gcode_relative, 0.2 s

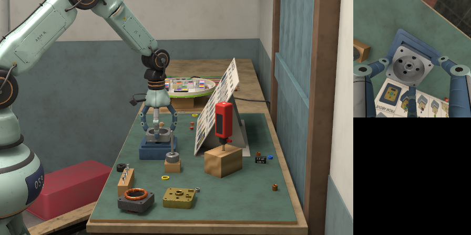R 427 303 98, 1 0 -100, 0 100 0, 90, tips 0 -54 147, 45 26 147, -45 26 147. Base. Camera 616 -1483 693, -7 95 -29, 100 6 -2

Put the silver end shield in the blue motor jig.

G91 G1 X-0.5 Y0.0 Z-2.4 A0.0 B0.0 C-0.2 S74.6
